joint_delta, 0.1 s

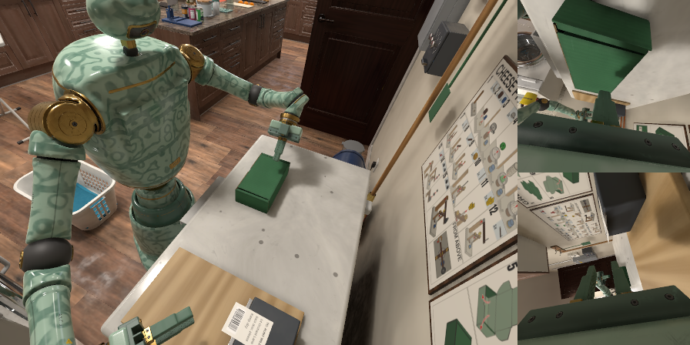R joints 27 41 15 69 149 -100 -140, 541 -418 110, 54 84 -6, -3 -5 -100, 28. L joints 60 38 -40 99 122 -98 -12, 518 118 120, 3 -70 -72, 100 5 0, 0. Torso joints 283. Base. Camera 696 -494 656, -26 67 -70, 90 42 7

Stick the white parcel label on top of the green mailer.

R638470476314460419469500 L499501502503497502500501
